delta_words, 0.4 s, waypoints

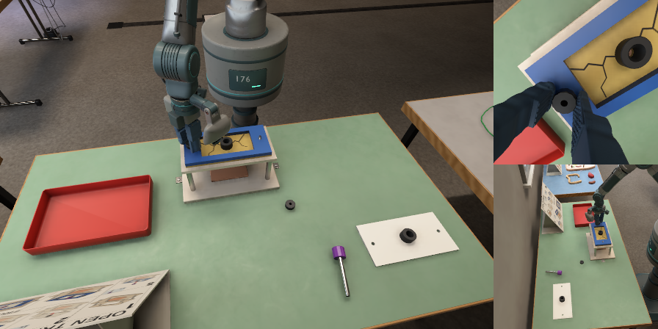R -142 536 510, 0 100 -1, 76 0 -65, 28. Base. Camera 695, 1 77 64, 100 -1 0

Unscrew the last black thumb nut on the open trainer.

R right 2 away 12 ccw 54 close 28 B500500500
